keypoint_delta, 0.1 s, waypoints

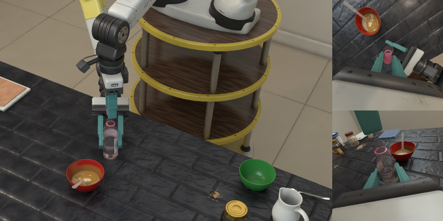R -95 1107 1214, 7 42 -90, -100 0 -8, 44. L -93 987 1222, 0 100 0, -24 0 97, 26. Camera 1164, 4 62 78, 100 -6 0

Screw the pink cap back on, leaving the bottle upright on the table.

R499499500492501500511502501 L497514501504500476491500525
